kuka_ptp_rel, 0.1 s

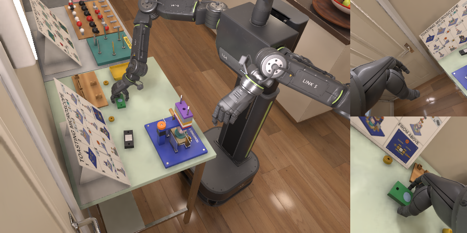R joints 86 55 -121 103 33 -53 97, 533 -294 12, 0 0 -100, 95 -31 0, 33, tips 12 8 105, 12 70 105, 6 37 62, -8 34 55, -18 33 50. L joints 142 66 -110 112 95 -81 43, 471 280 420, 0 0 -100, -100 4 0, 33, tips 13 -8 105, 12 -70 105, 5 -37 62, -9 -34 56, -18 -33 50. Torso joints 739. Base. Camera 926 606 1046, -41 -50 -76, -81 58 6

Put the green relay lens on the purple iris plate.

R: GRIP(25.2)
R: SET_thumb({thumb_x -0.2, thumb_y 1.9, thumb_z 0.0})
R: SET_index({index_x -0.1, index_y -1.8, index_z 0.0})
L: GRIP(32.7)
